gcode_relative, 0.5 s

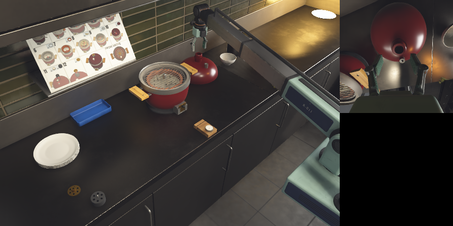R 1019 -225 184, 1 0 -100, -26 -97 -1, 68. Base. Camera -45 955 1028, 56 -50 -65, -67 -75 0

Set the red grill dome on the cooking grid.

G91 G1 X1.2 Y-3.5 Z-8.2
